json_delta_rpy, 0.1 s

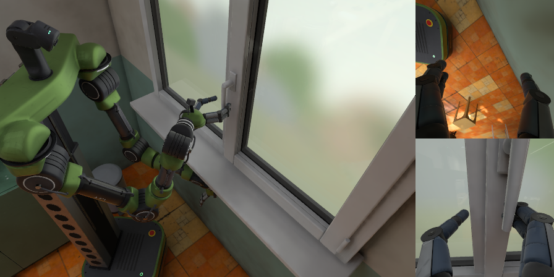R 591 84 1469, 73 68 8, 67 -74 10, 60, tips 0 -38 145, 12 41 146, -12 37 146. L 583 94 800, 2 -2 -100, 99 12 2, 126, tips 0 75 145, 12 -74 147, -12 -74 147. Camera 632 -682 2081, -8 69 -72, 99 11 0

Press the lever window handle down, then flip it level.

{"right": {"position": {"x": 0.2, "y": -0.8, "z": 0.0}, "grip": 0.35, "index": {"index_x": 0.0, "index_y": -1.1, "index_z": 0.1}}, "left": {"position": {"x": 0.4, "y": -0.7, "z": -0.1}}}
